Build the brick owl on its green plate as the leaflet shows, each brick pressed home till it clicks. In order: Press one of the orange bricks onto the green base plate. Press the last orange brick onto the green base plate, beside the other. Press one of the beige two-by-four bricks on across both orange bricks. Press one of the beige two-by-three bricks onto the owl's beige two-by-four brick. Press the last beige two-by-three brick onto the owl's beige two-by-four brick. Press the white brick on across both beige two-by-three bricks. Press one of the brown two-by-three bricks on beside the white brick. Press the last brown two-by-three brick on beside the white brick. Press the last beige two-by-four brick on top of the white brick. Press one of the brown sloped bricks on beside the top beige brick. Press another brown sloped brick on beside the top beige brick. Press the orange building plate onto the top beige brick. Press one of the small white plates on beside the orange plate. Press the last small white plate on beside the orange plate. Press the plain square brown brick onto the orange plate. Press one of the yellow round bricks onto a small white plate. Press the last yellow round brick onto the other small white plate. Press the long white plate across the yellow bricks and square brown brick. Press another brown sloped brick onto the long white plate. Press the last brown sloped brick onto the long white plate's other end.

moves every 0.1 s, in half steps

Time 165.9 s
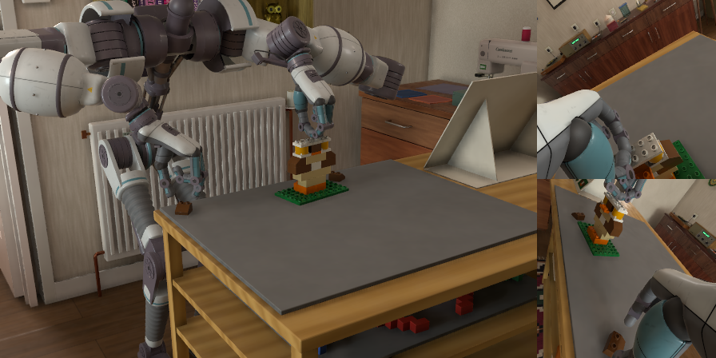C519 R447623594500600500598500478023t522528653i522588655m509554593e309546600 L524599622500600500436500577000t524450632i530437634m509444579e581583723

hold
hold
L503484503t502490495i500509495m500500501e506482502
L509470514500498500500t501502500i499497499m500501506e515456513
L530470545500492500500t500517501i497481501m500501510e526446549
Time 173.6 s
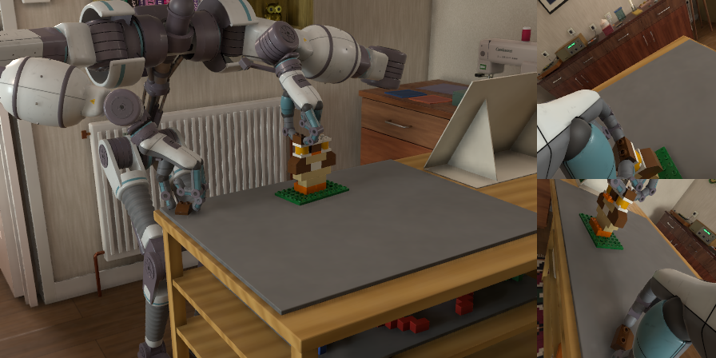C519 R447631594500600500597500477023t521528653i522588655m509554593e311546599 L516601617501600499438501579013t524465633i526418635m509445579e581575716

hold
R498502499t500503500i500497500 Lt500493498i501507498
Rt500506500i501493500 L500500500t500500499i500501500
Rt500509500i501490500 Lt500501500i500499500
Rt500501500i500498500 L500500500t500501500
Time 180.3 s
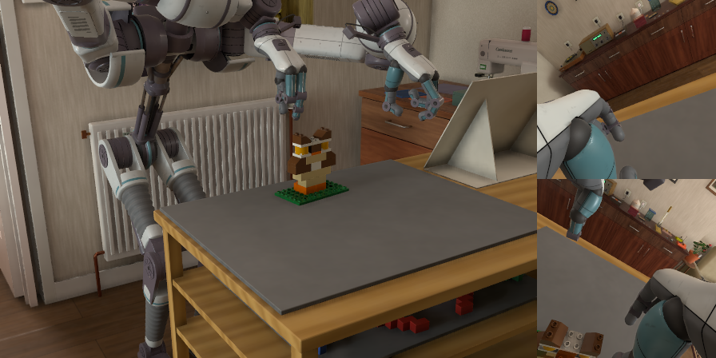C519 R507581611501600500537500407027t521525653i522591654m509554592e396502585 L574582592500600500428500569024t524473633i525411635m509446592e583562718

R434494454499520502500e437518487
R455506469500512503500e461534484
R476514482e479538484
R492510491
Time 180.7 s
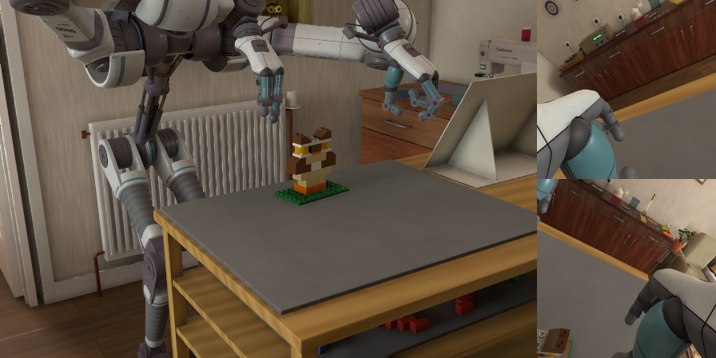C519 R497581604500600500529500404027t521525653i522591654m509554593e385508582 L574582592500600500428500569024t524473633i525411635m509446592e583562718

hold
hold
R500500503
hold
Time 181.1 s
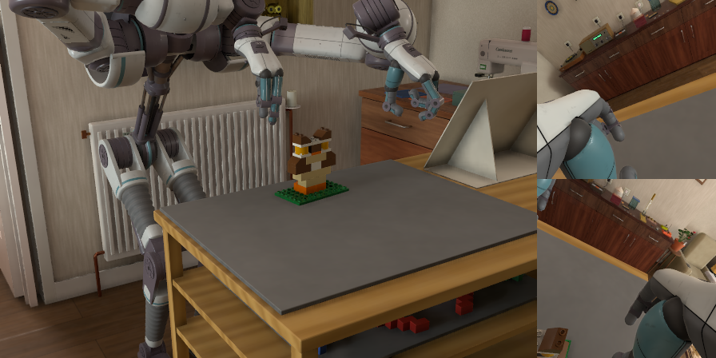C519 R497582603500600500529500404027t521525653i522591654m509554593e385509581 L574582592500600500428500569024t524473633i525411635m509446592e583562718

hold
hold
hold
hold
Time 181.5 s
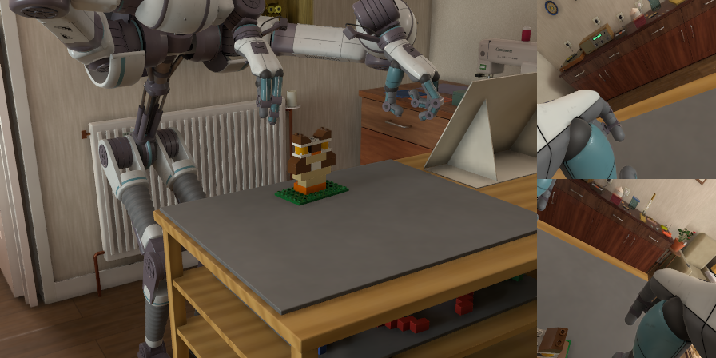C519 R497582603500600500529500404027t521525653i522591654m509554593e385508581 L574582592500600500428500569024t524473633i525411635m509446592e583562718

hold
hold
hold
hold
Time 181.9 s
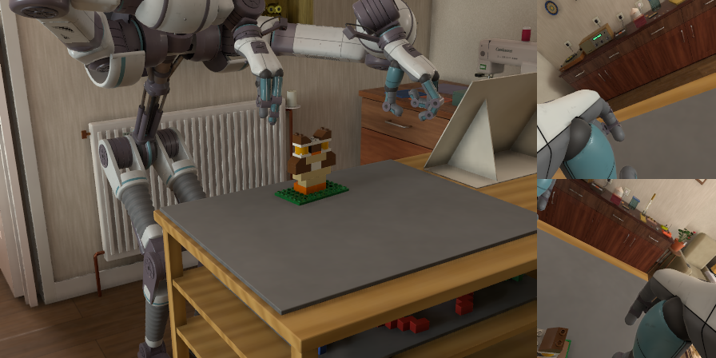C519 R497582604500600500529500404027t521525653i522591654m509554593e385508581 L574582592500600500428500569024t524473633i525411635m509446592e583562718

done
